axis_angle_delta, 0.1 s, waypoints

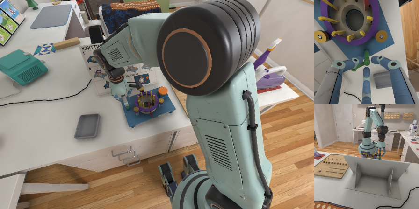R 445 239 139, 0 1 -100, -58 81 1, 24, tips 0 -19 147, 18 10 147, -18 10 147. Camera 50 189 642, 53 -16 -83, -30 -96 0

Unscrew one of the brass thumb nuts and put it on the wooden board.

position: -0.1 -0.1 1.4; rotation: 0.00 0.00 -1.00 5.2; gripper: 1.0; thumb: 0.0 0.6 0.0; index: -0.6 -0.4 0.0; middle: 0.6 -0.4 0.0
